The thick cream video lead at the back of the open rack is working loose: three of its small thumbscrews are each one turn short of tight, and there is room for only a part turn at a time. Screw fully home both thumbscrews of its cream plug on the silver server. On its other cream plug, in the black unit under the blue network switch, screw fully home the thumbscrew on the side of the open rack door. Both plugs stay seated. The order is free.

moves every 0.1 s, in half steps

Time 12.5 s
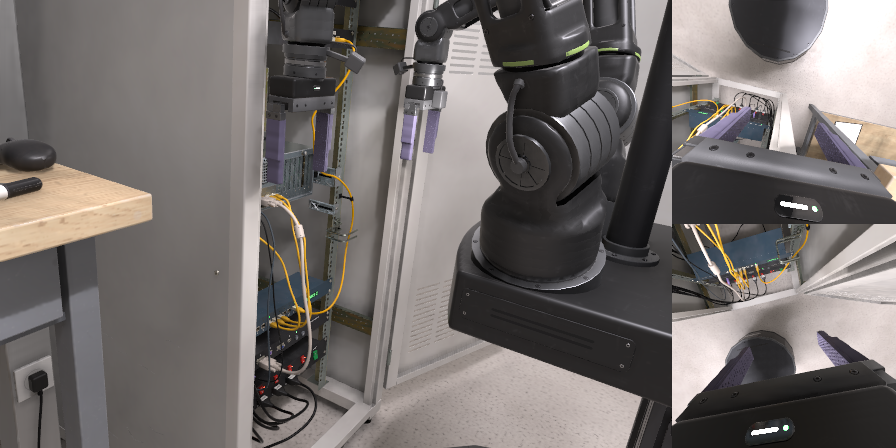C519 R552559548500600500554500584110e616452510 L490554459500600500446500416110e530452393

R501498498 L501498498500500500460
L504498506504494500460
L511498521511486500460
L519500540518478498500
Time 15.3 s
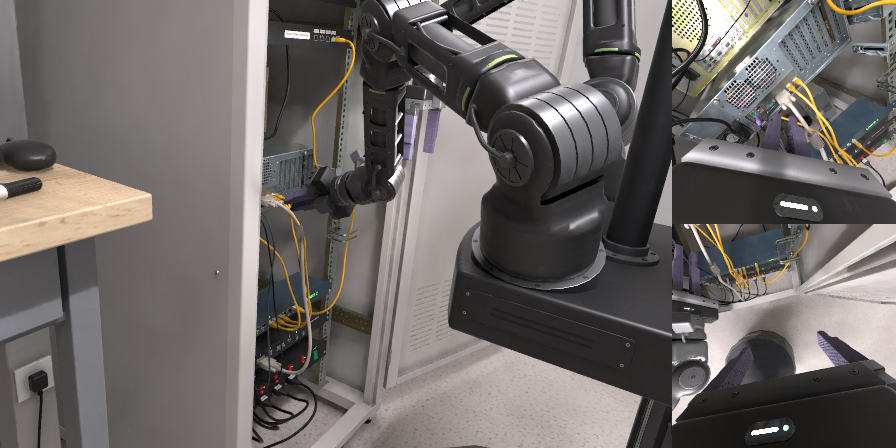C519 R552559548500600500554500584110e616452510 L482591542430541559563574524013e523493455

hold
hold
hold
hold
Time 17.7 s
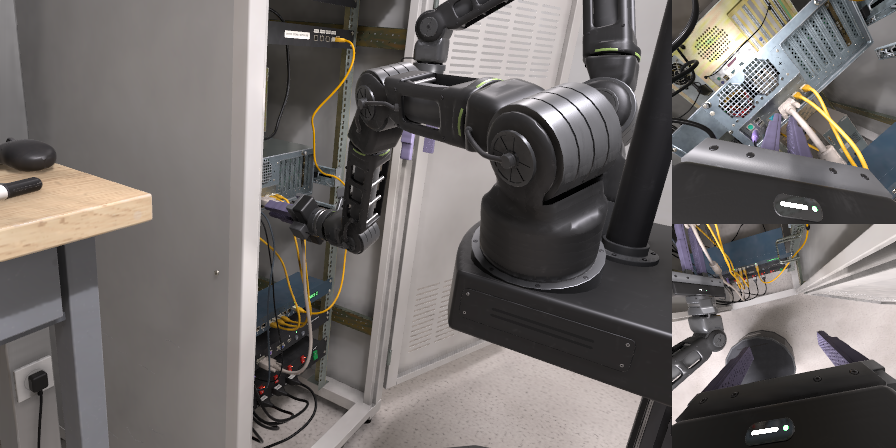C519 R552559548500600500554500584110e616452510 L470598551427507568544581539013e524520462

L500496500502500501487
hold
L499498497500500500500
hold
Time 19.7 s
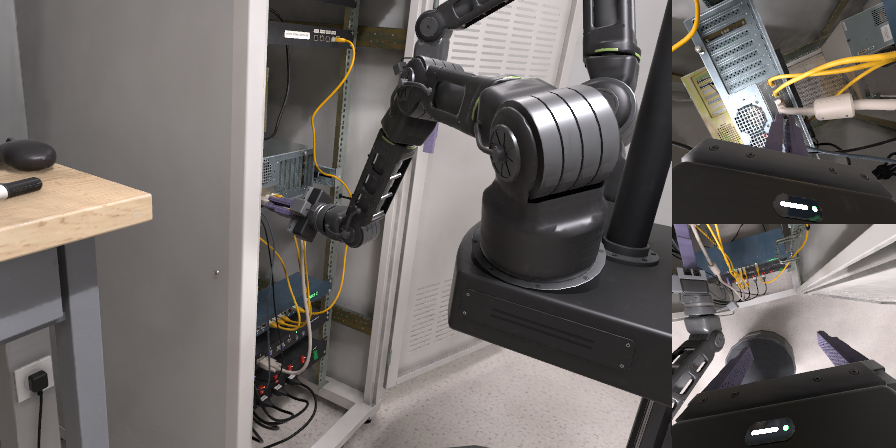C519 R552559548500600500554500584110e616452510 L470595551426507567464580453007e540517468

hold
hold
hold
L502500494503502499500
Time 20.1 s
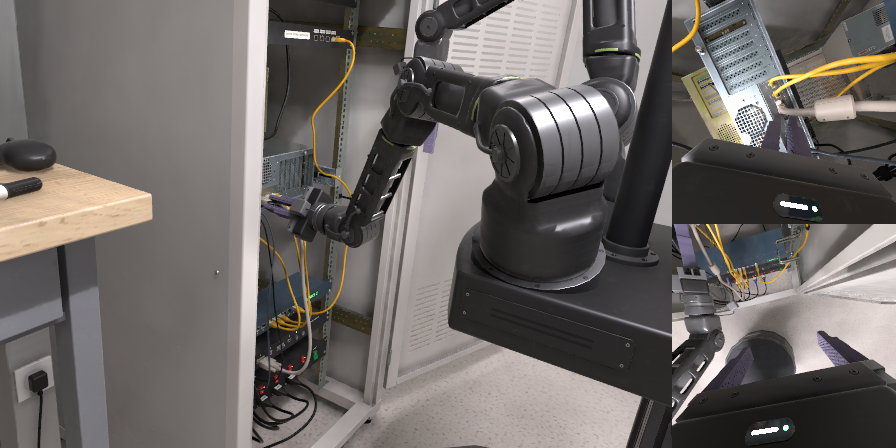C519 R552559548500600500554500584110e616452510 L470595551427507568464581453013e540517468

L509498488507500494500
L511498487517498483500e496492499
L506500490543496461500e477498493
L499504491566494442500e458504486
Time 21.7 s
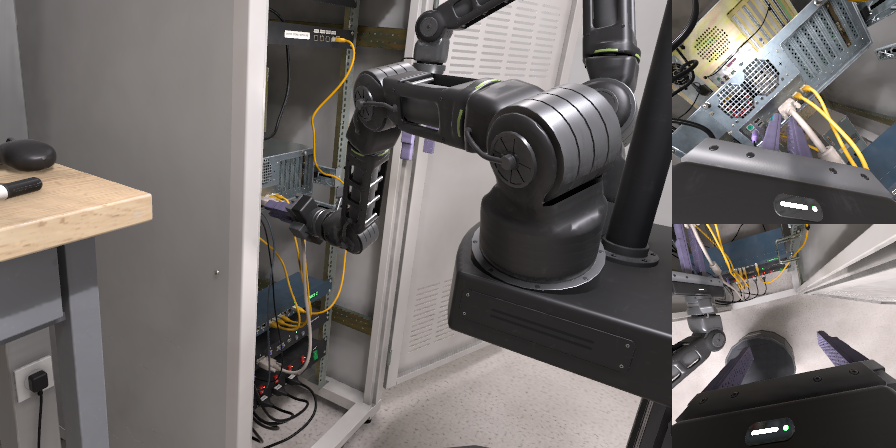C519 R552559548500600500554500584110e616452510 L470598551427507568545581539013e523520461

hold
hold
hold
hold
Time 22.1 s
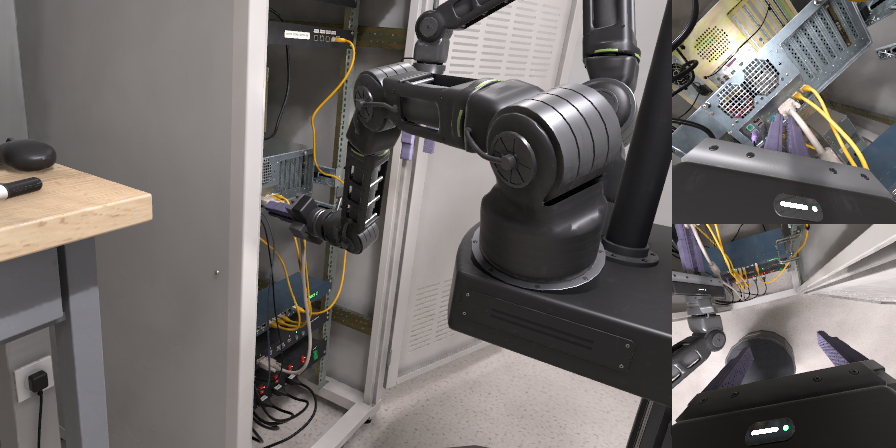C519 R552559548500600500554500584110e616452510 L470598551427507568544581539007e523520461

L501496498486500514500e514498508
L499494497456504541500
L499492497433508562500
L501490498422508573500e550488522
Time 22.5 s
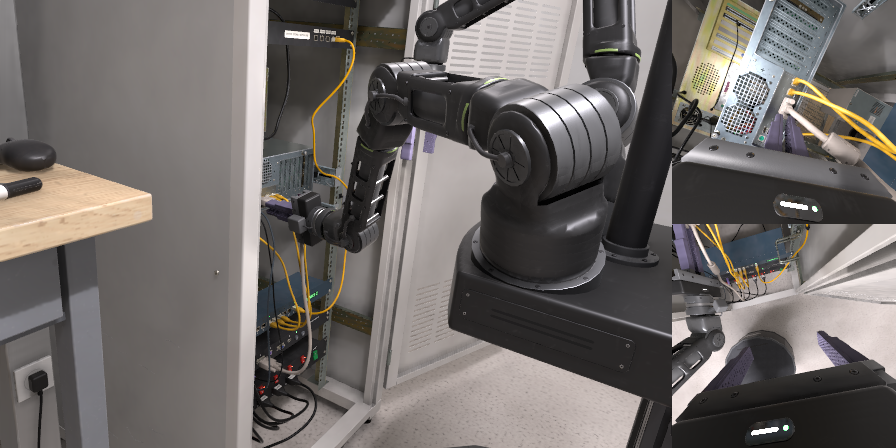C519 R552559548500600500554500584110e616452510 L469597551427507568512599504007e529519464

L500490500419508576500e560490523
L502490501417508575500
L502492501434506560500
L502496501469504531500
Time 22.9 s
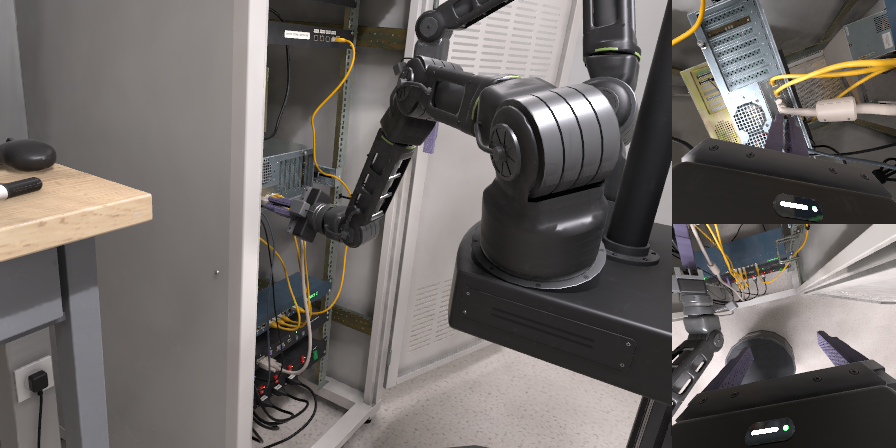C519 R552559548500600500554500584110e616452510 L470595551427507568466582454007e540517468

L503498499492502510500
hold
hold
L501498498500500500510
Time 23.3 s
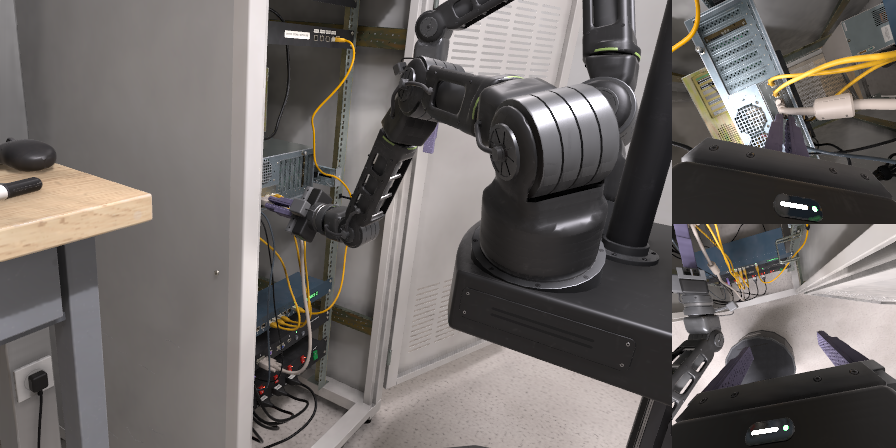C519 R552559548500600500554500584110e616452510 L470595551427507568464580453007e541517469

L501498498500500500506
hold
hold
L502498494503500497500
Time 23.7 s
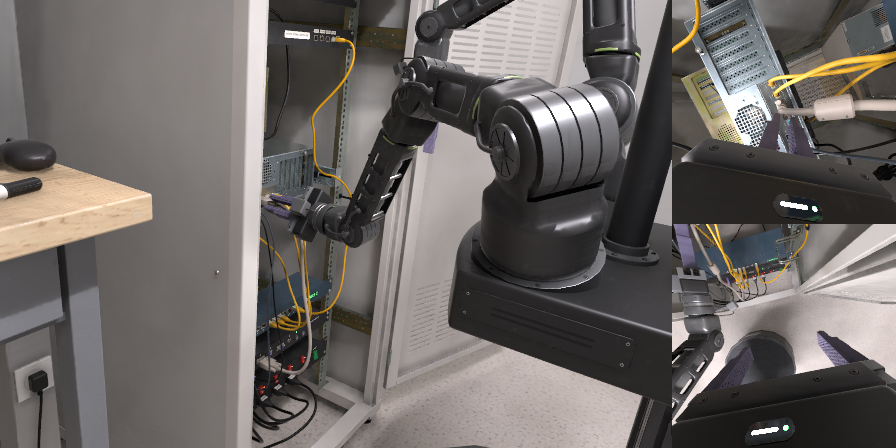C519 R552559548500600500554500584110e616452510 L470595551427507568464580453017e541517469

L509498488509500493500
L510500487523498479500
L504502489547496456500
L500504494566494440500e458504486
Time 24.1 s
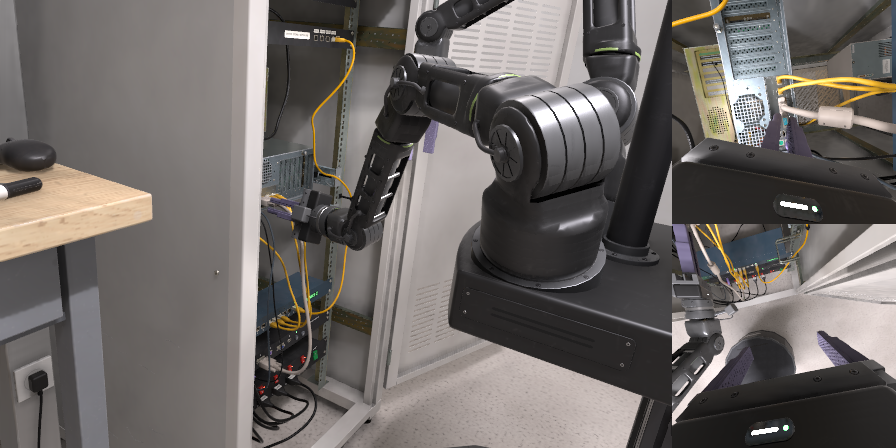C519 R552559548500600500554500584110e616452510 L471596549427507568487596476013e537516467

L498506495573492434500
L498506499574494432500
L497506503576494433500
L495504507562494447500e468518483
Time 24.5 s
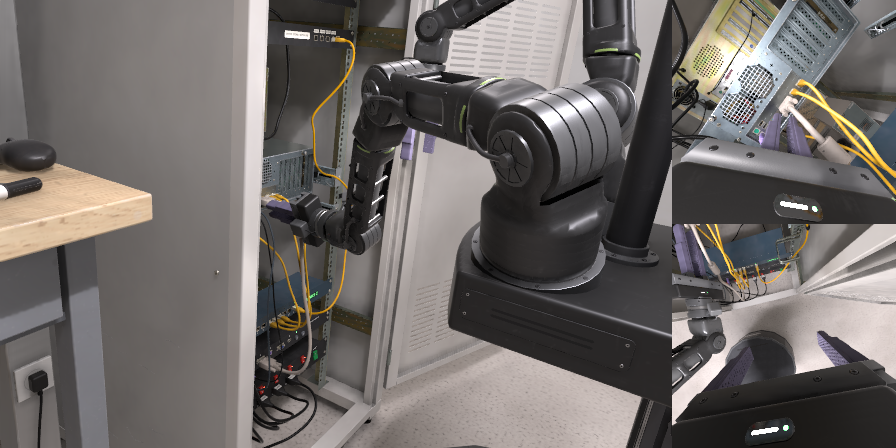C519 R552559548500600500554500584110e616452510 L471598549427507568532591526013e526519463

L494500509533498470500
L497498507513500488500
hold
hold
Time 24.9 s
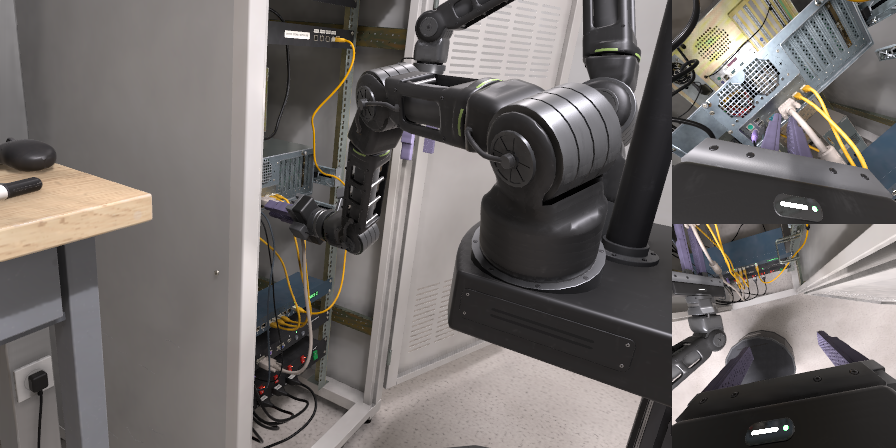C519 R552559548500600500554500584110e616452510 L470598551427507568544580540013e524520462

hold
L500498500500500500487
hold
hold
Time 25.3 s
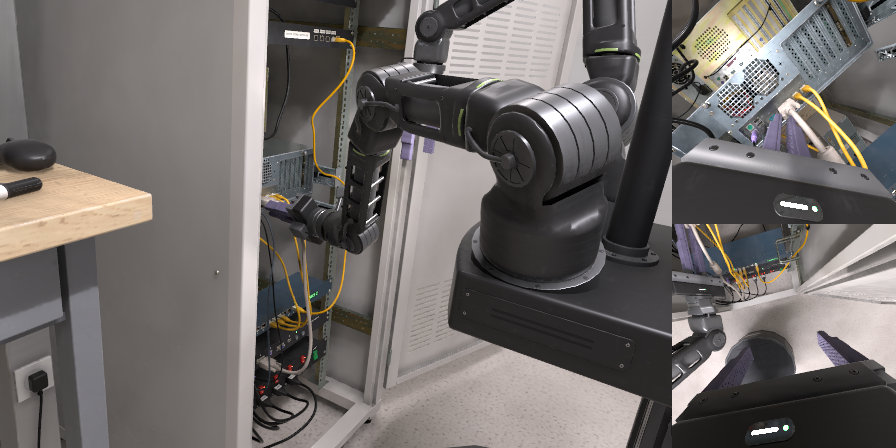C519 R552559548500600500554500584110e616452510 L470598551427507568544580539008e524520462

hold
L501498498
L499496497480502518500
L499494497449506547500
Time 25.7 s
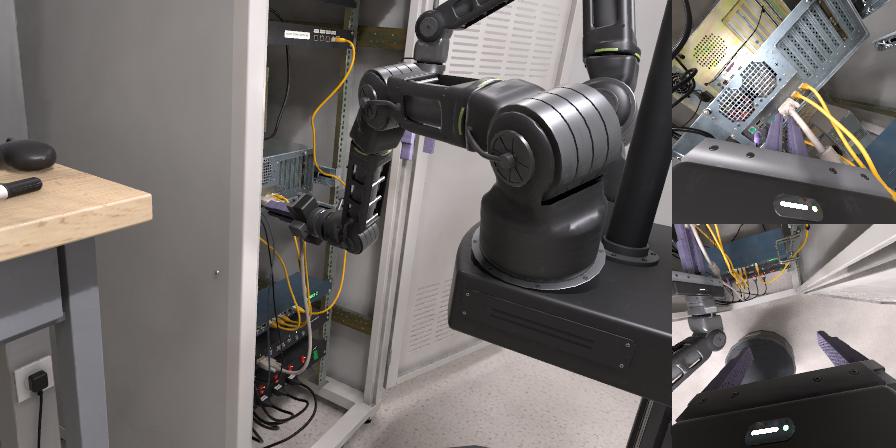C519 R552559548500600500554500584110e616452510 L470598551427507568535589529007e525520462

L499490497429506567500
L501490498420508572500e553484523
L500490500417508575500e560490523
L502490501417508575500
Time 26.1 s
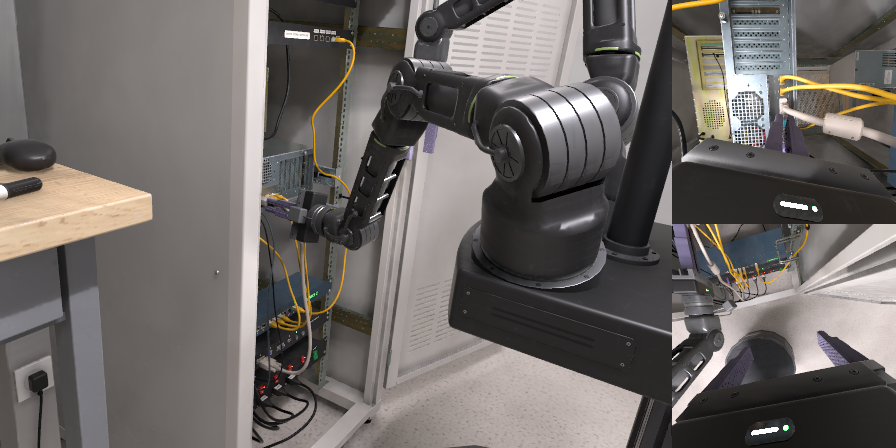C519 R552559548500600500554500584110e616452510 L469596551427507568480593470007e536517467

L502492501439506556500
L503496499475504525500
hold
L501498498
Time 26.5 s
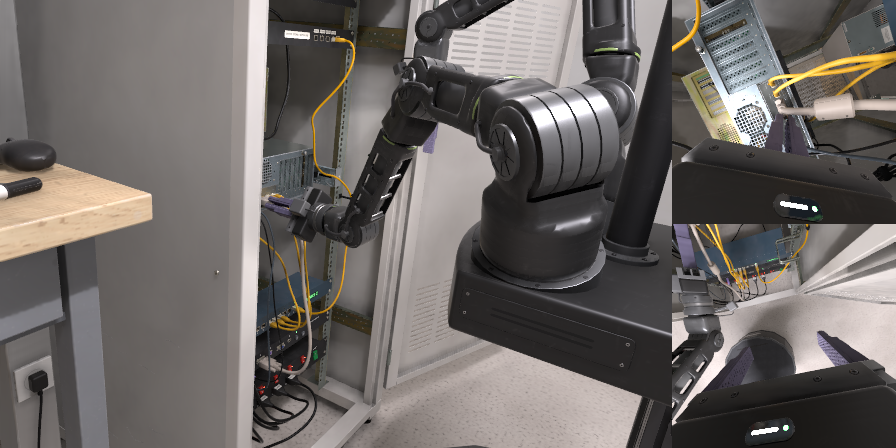C519 R552559548500600500554500584110e616452510 L470595551427507568464581453007e541517469

L501498498500500500510
L501498498500500500506
hold
hold
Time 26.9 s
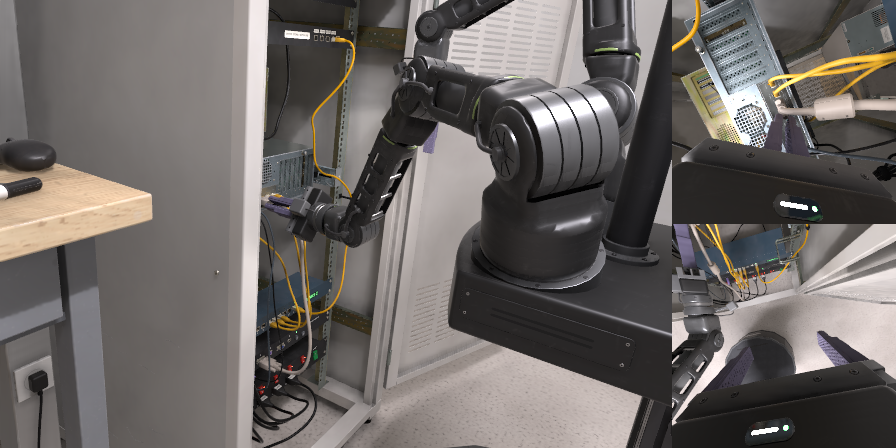C519 R552559548500600500554500584110e616452510 L470595551427507568464581453012e541517469

hold
hold
hold
L505498493503500497500
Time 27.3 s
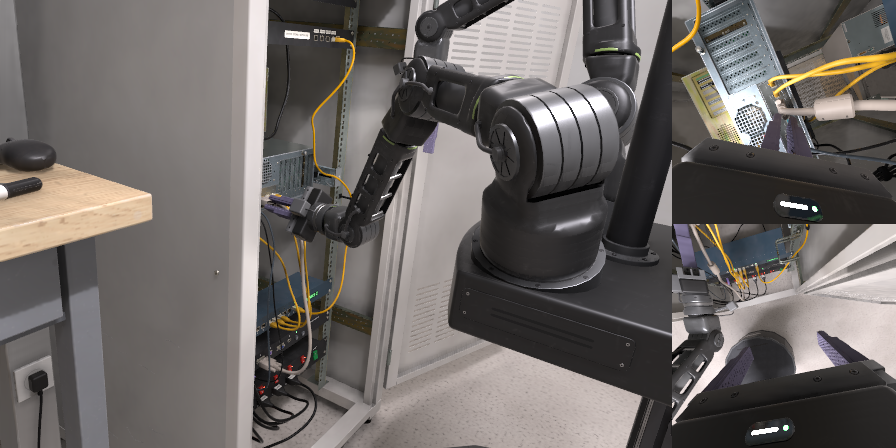C519 R552559548500600500554500584110e616452510 L470595551427507568465581453013e541517469

L511498489509500493500
L509500488528498477500
L503502488553494452500
L499504491568492436500
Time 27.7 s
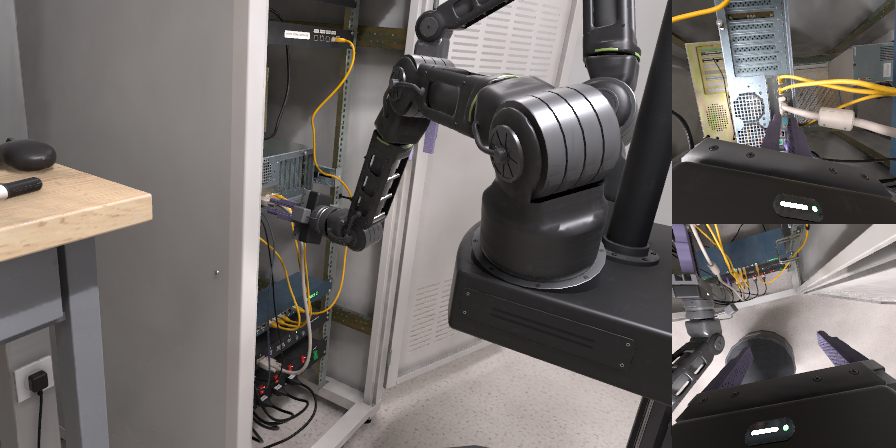C519 R552559548500600500554500584110e616452510 L471596549427507568490597479013e537516467

L500506496574494432500e453506482
L498506499576494433500
L496506505573494434500
L494504509554496450500
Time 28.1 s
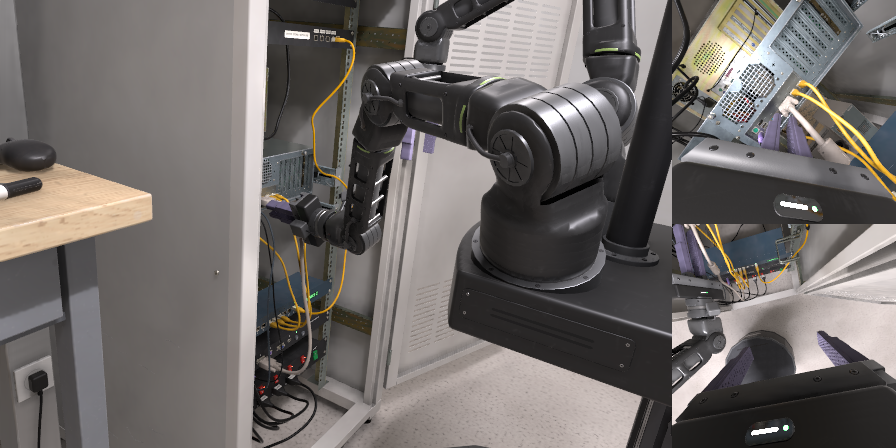C519 R552559548500600500554500584110e616452510 L471598549427507568534590528013e526519463

L494500509527498474500
L498498506510500491500
hold
hold
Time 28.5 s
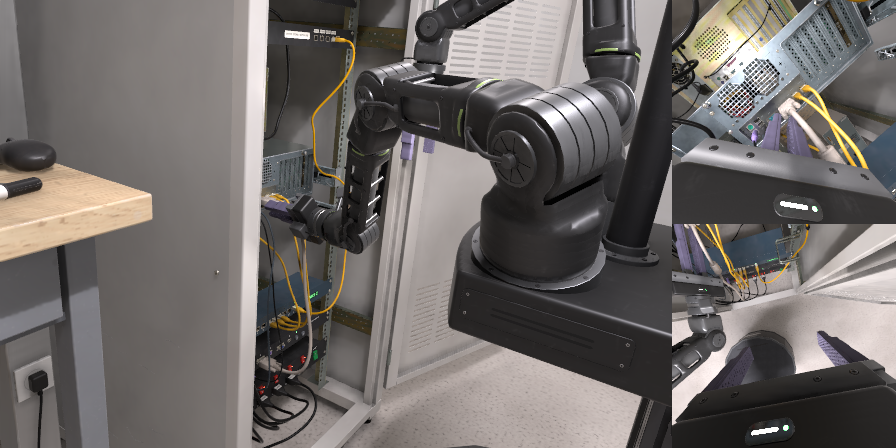C519 R552559548500600500554500584110e616452510 L470598551427507568544581539013e523520462

hold
L500498500500500500487
hold
hold
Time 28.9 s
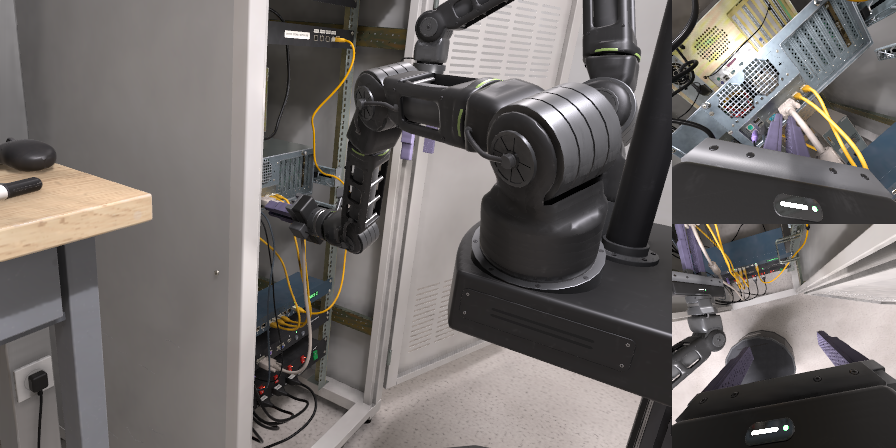C519 R552559548500600500554500584110e616452510 L470598551427507568544581539008e523520462

hold
hold
hold
L501496498489502511500
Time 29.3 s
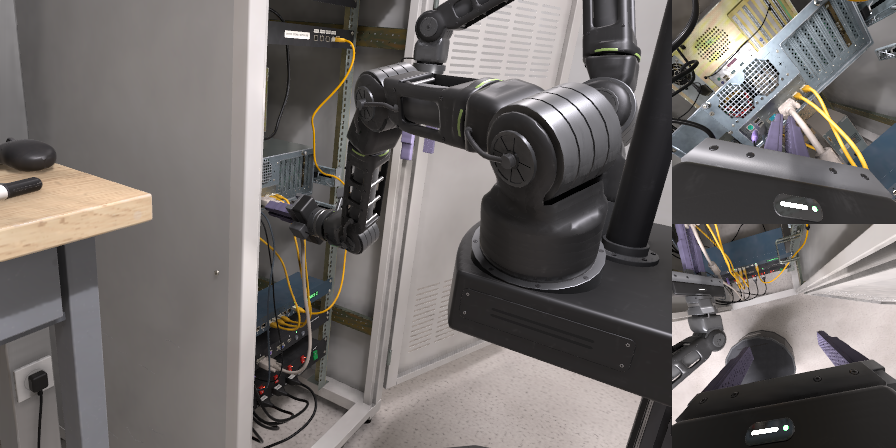C519 R552559548500600500554500584110e616452510 L470598551427507568543582538007e524520462

L499494497459504538500e530492516
L499492497434506560500
L499490497423508571500
L500490500419508576500
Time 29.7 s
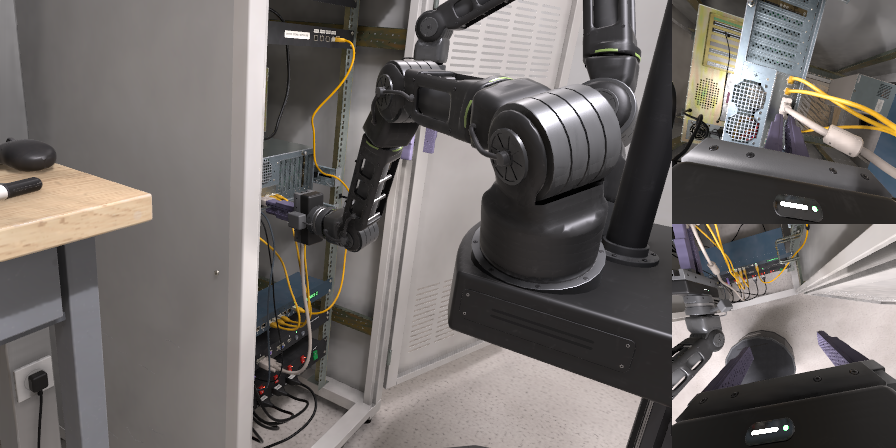C519 R552559548500600500554500584110e616452510 L469597551427507568507600498007e531518465

L502490501416508577500e560494521
L502492501430506563500
L502494501463504533500
L501498498489502511500
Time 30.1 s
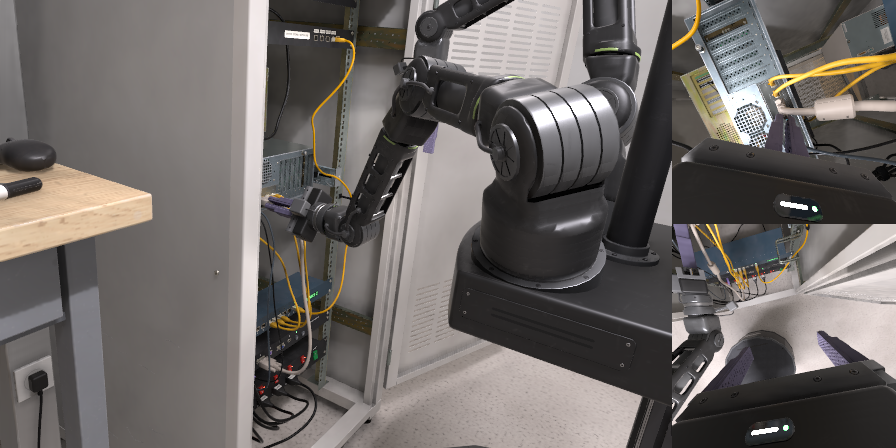C519 R552559548500600500554500584110e616452510 L470595551427507567465581453007e541517469

L501498498
hold
L501498498502500501510
L501498498502500501506
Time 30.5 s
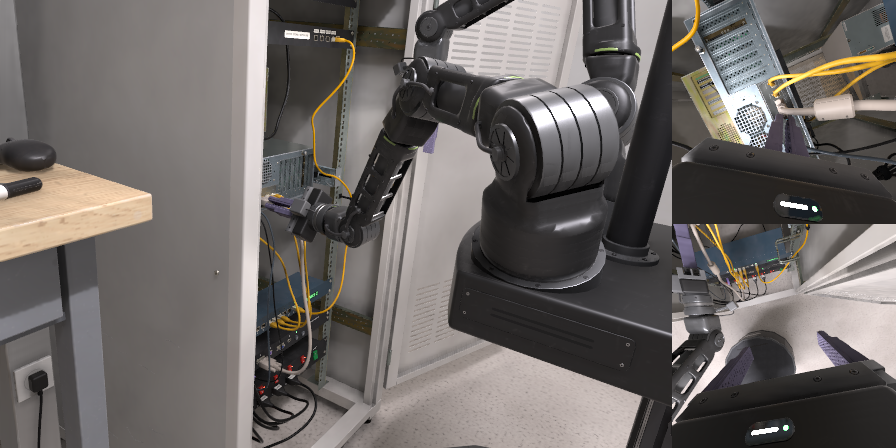C519 R552559548500600500554500584110e616452510 L470595551426507567464581453007e541517469

hold
L501498498500502500500
hold
hold
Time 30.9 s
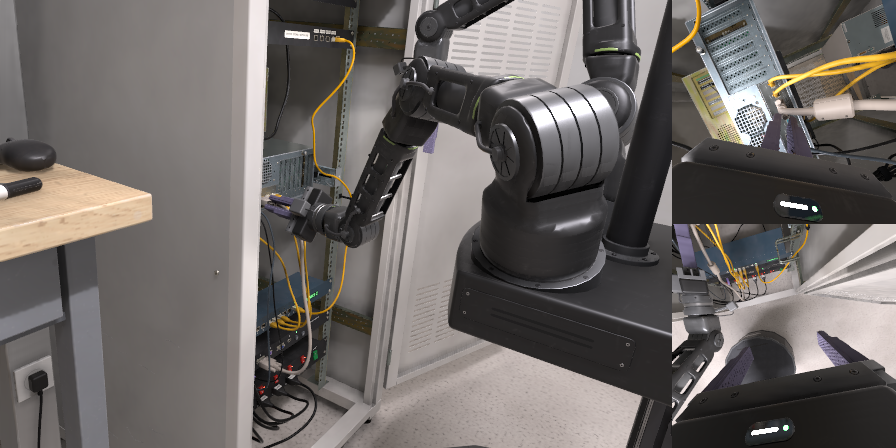C519 R552559548500600500554500584110e616452510 L470595551427507568464581453013e541517469

L501498496503500499500
L508498490507498494500
L511500487520498482500
L506502490546496458500
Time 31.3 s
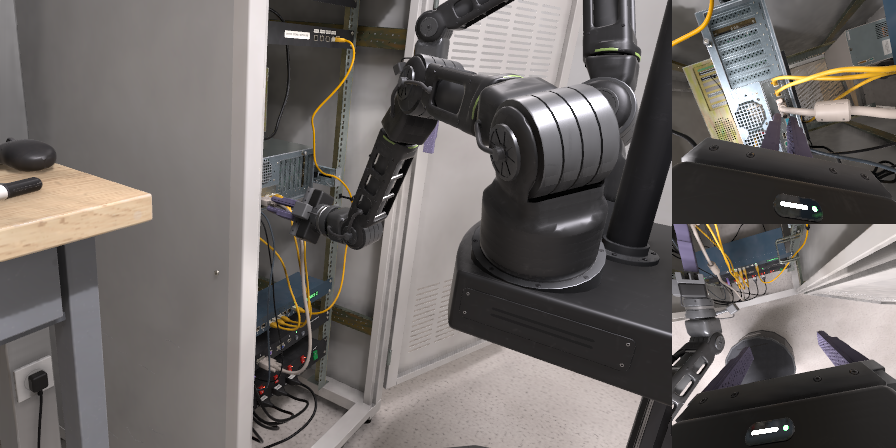C519 R552559548500600500554500584110e616452510 L471596549427507568474589463013e540516468

L499504491566494440500
L498504495573494434500
L499506497574494432500e457510483
L497506501574494432500
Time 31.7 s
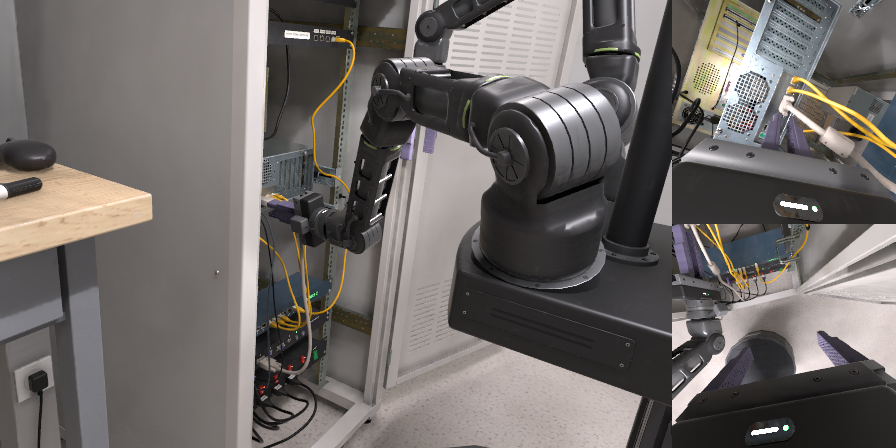C519 R552559548500600500554500584110e616452510 L471597549427507568525595517013e530517465

L497504507563494443500
L494502509537496467500
L495498507513500488500
L499498504
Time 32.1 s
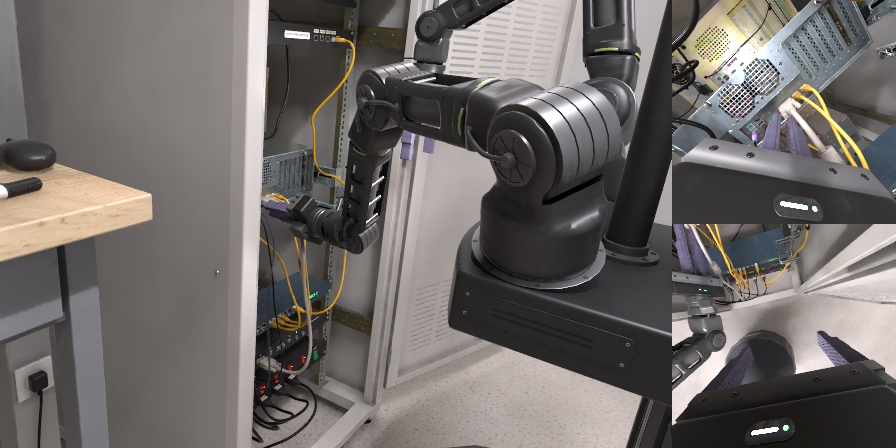C519 R552559548500600500554500584110e616452510 L470598551427507568544581539013e524520462

hold
hold
L501498498500500500487
hold
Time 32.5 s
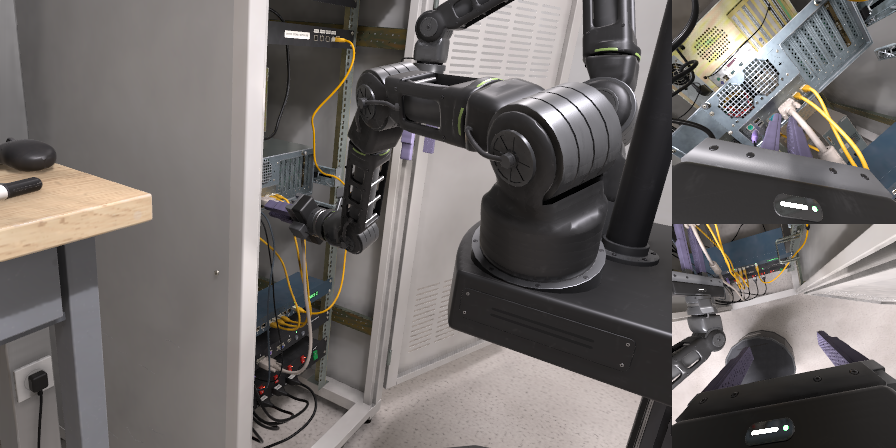C519 R552559548500600500554500584110e616452510 L470598551427507568544581539013e524520462

hold
hold
hold
hold
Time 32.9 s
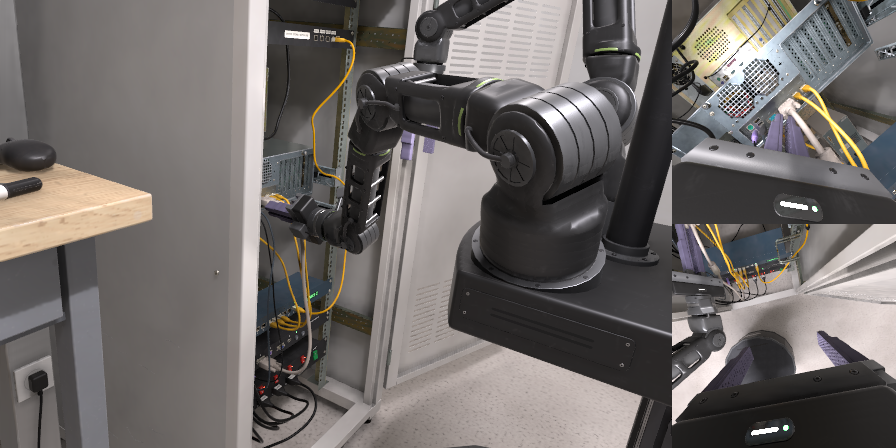C519 R552559548500600500554500584110e616452510 L470598551427507568544581539007e524520462

L501498498499500502500
L499496497476502523500
L499492497444506551500
L499490497426508568500
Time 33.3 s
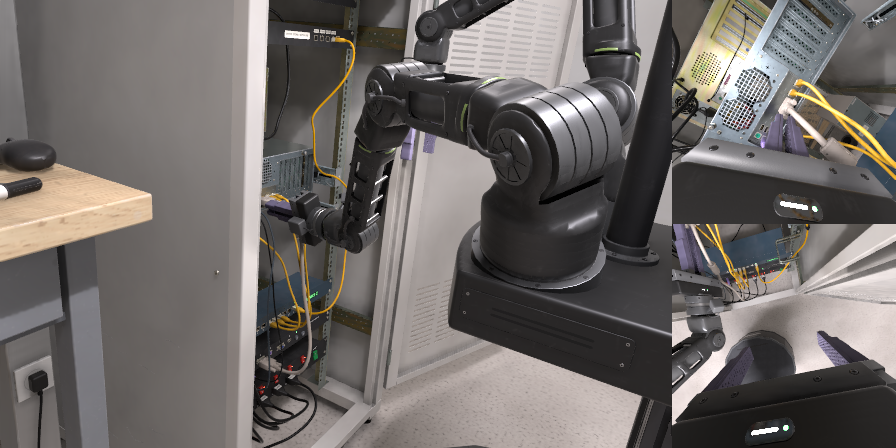C519 R552559548500600500554500584110e616452510 L469597551427507568521597512007e527519464

L500490500420508574500e553490523
L502490501419508576500e560490521
L502490501420508572500e555496519
L502494501446504550500
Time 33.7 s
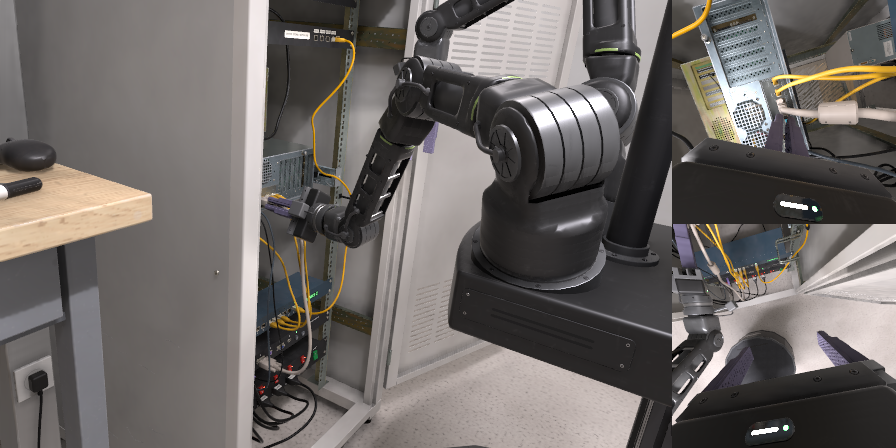C519 R552559548500600500554500584110e616452510 L470595551427507568468584456007e539517468

hold
L501498498499502504500
hold
L501498498500500500510
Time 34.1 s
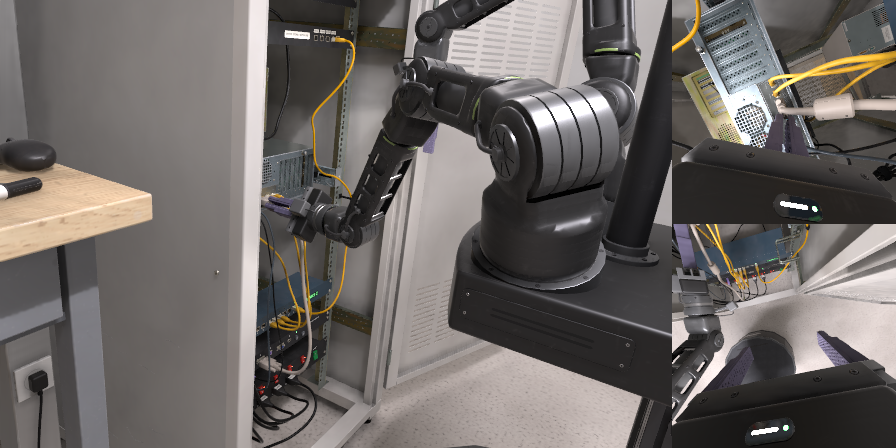C519 R552559548500600500554500584110e616452510 L470595551427507568464581453007e541517469

L501498498500500500506
hold
hold
L501498498
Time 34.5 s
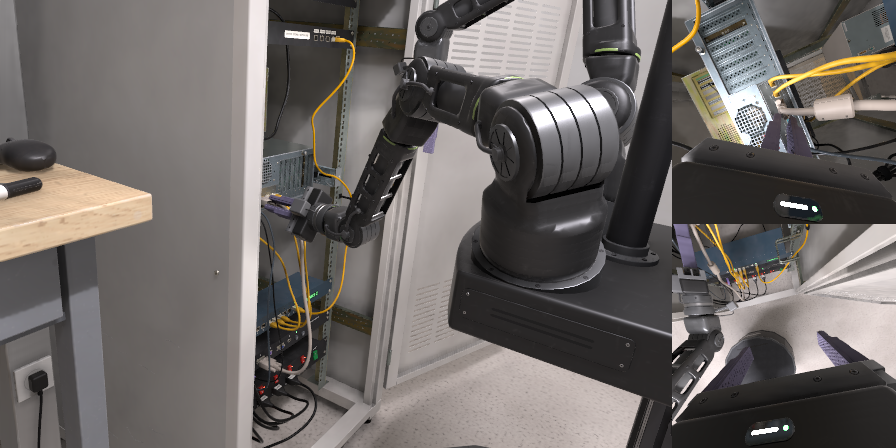C519 R552559548500600500554500584110e616452510 L470595551427507568464581453013e541517469

L505498493503500497500
L511498487510500491500
L509500488527498476500
L504502491546496458500
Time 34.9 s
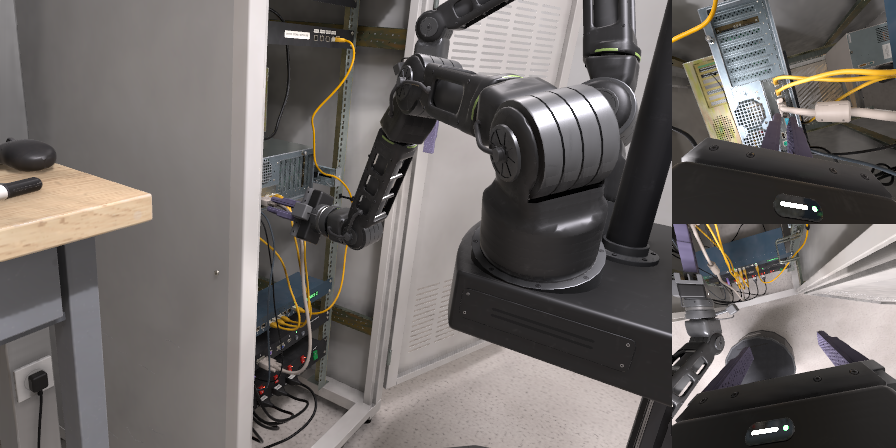C519 R552559548500600500554500584110e616452510 L471596549427507568477591465013e540516468

L498502493557494447500
L498504495560494446500e464508488
L497504501560494446500
L498506506557496447500
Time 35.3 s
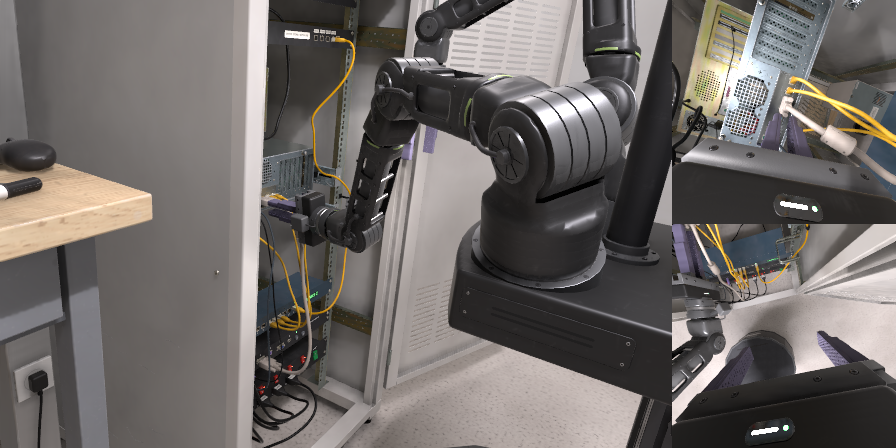C519 R552559548500600500554500584110e616452510 L471597549427507567513599504013e531517465

L495504507540498464500
L494498509519498484500
hold
L498498499
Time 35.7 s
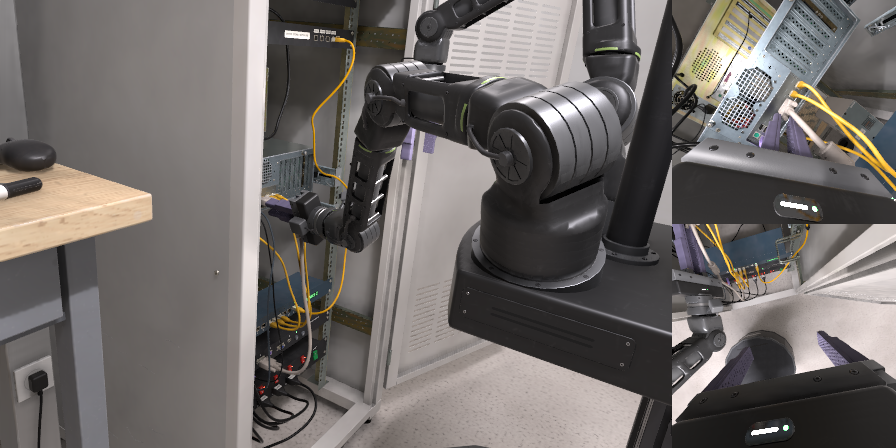C519 R552559548500600500554500584110e616452510 L470597551427507567530592523013e527519463

hold
hold
L501498498500500500487
hold
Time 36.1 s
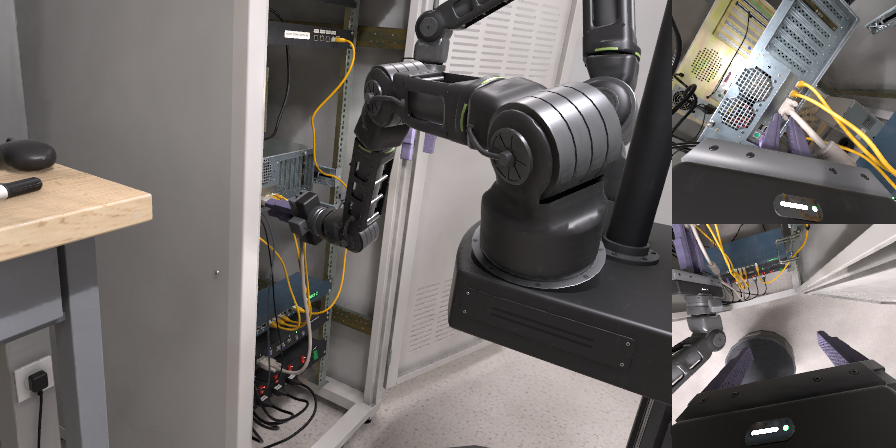C519 R552559548500600500554500584110e616452510 L470597551427507568530593523013e527519463

hold
hold
hold
L501498498
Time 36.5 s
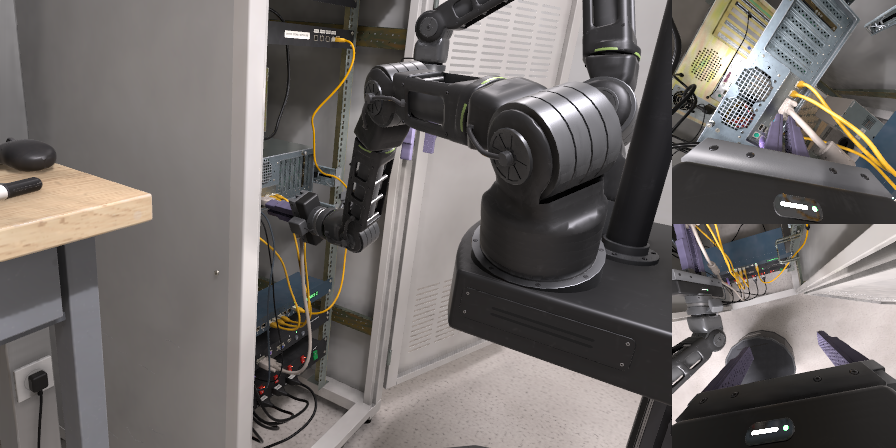C519 R552559548500600500554500584110e616452510 L470597551427507568530593523007e527519463

L501498498499502502500
L501496498477504521500
L501494498447504548500
L501492498430506563500e548488519
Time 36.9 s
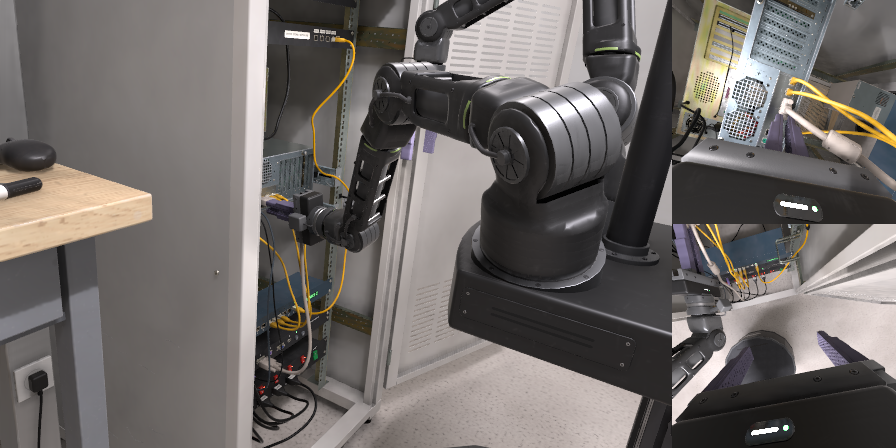C519 R552559548500600500554500584110e616452510 L470597551426506567506600497007e530519465

L503492499427508566500e551488518
L503494499450506545500e536494512
L501496498480502518500
hold
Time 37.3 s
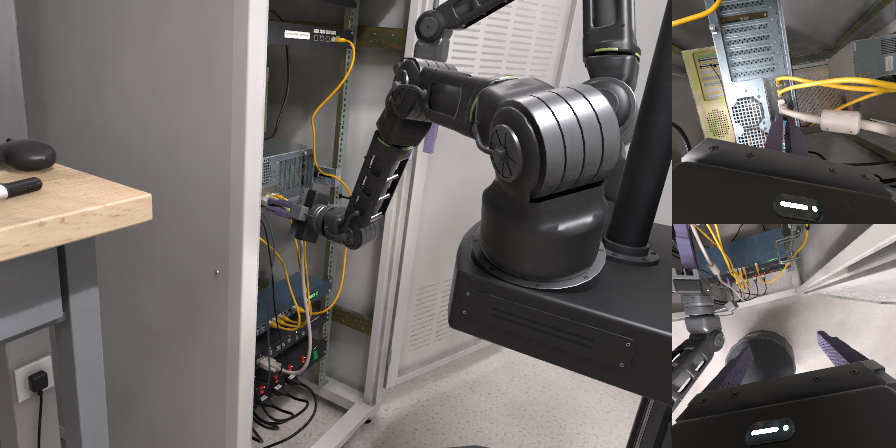C519 R552559548500600500554500584110e616452510 L470596551427507568479593468007e538517468

hold
L501498498500500500510
L501498498500500500506
hold
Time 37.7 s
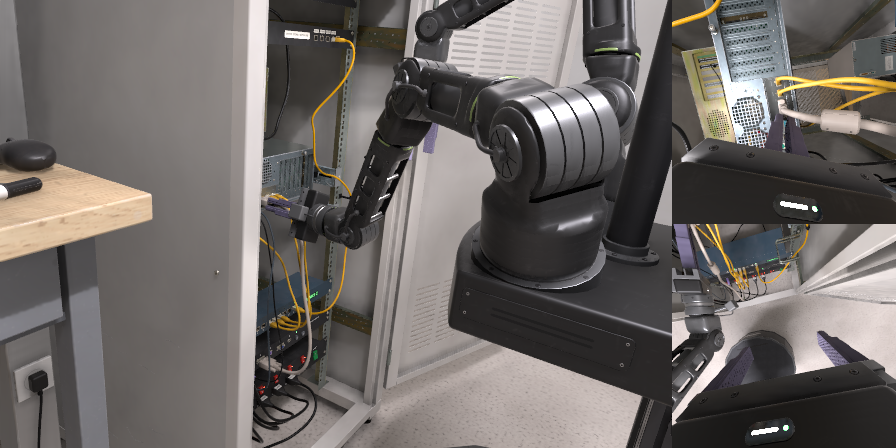C519 R552559548500600500554500584110e616452510 L470596551427507568479592468010e538517468

hold
L501498496
L506498491
L511494487
